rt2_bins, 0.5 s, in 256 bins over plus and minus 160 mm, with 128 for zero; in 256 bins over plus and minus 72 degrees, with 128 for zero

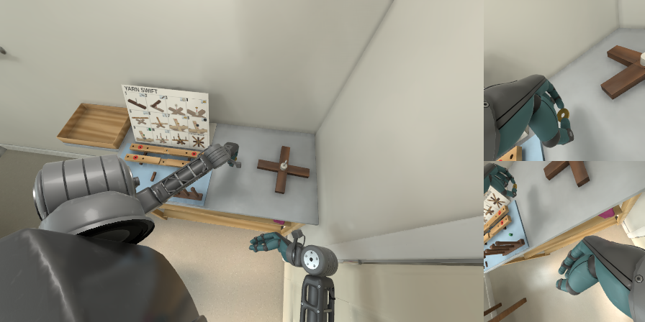R 252 79 172, -87 36 -33, 46 37 -80, 10, tips 15 34 125, 21 59 125, 4 59 125, -12 60 122. L 373 448 88, 6 -5 -100, -71 -71 0, 11, tips 16 -28 107, 18 -65 108, 6 -45 63, -10 -43 56. Base. Head 61 62. Camera 192 56 878, 23 41 -88, 87 -49 0

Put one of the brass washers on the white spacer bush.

0 128 128 128 128 128 128 228 128 128 128 128 128 128 128 128 128 128 128 128 209 81 139 127 126 125 234 129 131 129 128 127 128 128 129 130 128 129 131 128 128 128 128 128
